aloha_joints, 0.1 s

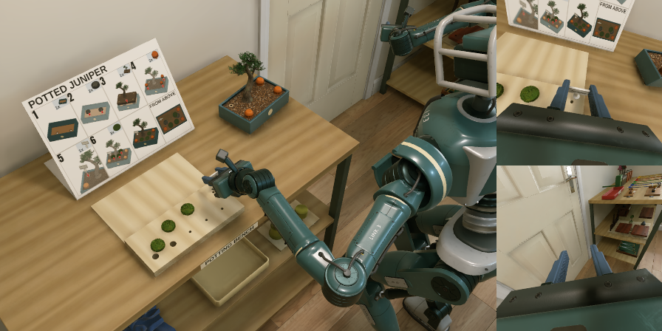R joints 119 52 -127 119 33 -103 -66, 516 -390 950, 58 -76 -30, -78 -62 4, 42. L joints 115 107 -109 117 -109 42 17, 455 494 906, 83 1 -55, 1 -100 -1, 35. Torso joints 247. Base. Camera -286 1052 1957, 49 -46 -74, -68 -73 0
[1.999, 1.873, -1.909, 2.051, -1.905, 0.733, 0.301, 0.32, 2.079, 0.915, -2.223, 2.074, 0.581, -1.801, -1.159, 0.38, 0.247, 0.000, 0.000, 0.000]

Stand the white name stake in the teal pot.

[2.011, 1.761, -1.871, 2.089, -2.007, 0.822, 0.511, 0.29, 2.078, 0.915, -2.223, 2.073, 0.581, -1.800, -1.159, 0.38, 0.247, 0.000, 0.000, 0.000]
